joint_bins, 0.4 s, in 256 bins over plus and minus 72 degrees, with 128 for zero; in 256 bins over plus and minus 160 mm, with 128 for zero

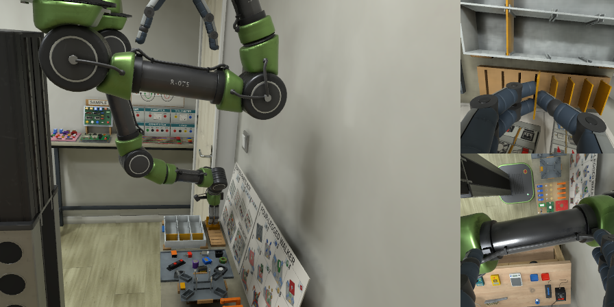R joints -4 76 129 -3 115 2, 275 -202 1619, 0 0 -100, 100 0 0, 126, tips 0 -75 146, 12 74 147, -12 74 147. L joints 18 7 71 -41 -69 -95, 479 420 871, 1 0 -100, 0 100 0, 0, tips 0 6 144, 12 -7 146, -12 -7 146. Torso joints 829. Base. Camera 235 -981 1625, 20 93 -30, 98 -18 8

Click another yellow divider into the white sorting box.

128 128 128 128 129 128 255 128 128 128 128 128 128 128 128 128 145 104 155 138 140 115 0 128 128 128 128 128 128 128 128 128 128 128 128 128
